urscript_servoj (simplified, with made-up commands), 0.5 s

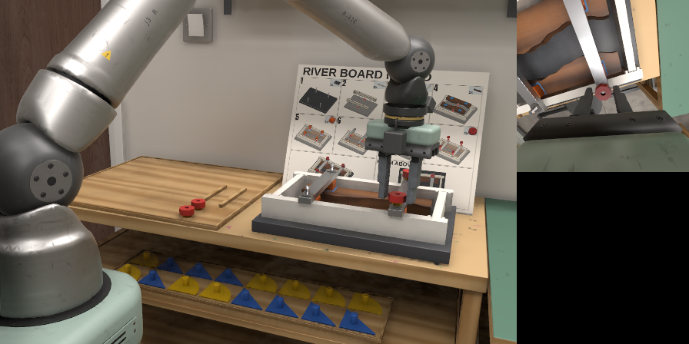R joints 24 37 -28 89 19 58 137, 453 -387 103, 0 0 -100, -24 -97 0, 38. Torso joints 472. Base. Camera -430 -472 375, 90 35 -27, 36 -93 2
servoj([0.4207, 0.6463, -0.4824, 1.5612, 0.3355, 1.0168, 2.3867])
rq_move(167)
set_torso([0.472])
set_base([0.000, 0.000, 0.0000])

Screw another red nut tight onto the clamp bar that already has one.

servoj([0.6029, 0.6079, -0.2106, 1.5625, 0.1423, 0.9854, 1.4330])
